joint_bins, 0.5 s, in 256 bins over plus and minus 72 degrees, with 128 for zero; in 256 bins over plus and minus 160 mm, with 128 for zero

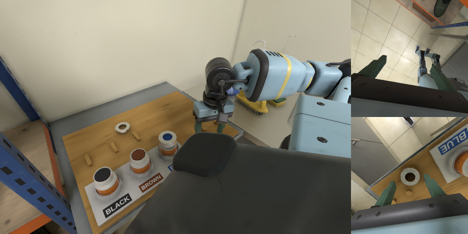R joints 108 108 -85 137 -88 90 70, 261 -455 67, -1 0 -100, 66 75 0, 70. L joints 43 126 12 130 -41 92 -142, 261 344 294, 0 0 -100, 0 -100 0, 110. Torso joints 443. Base. Head -56 40. Camera 140 -71 456, 43 -64 -64, -83 -55 0

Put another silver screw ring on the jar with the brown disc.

123 127 123 127 122 121 128 162 128 128 128 128 128 128 128 255 128 128 128 128 128 128
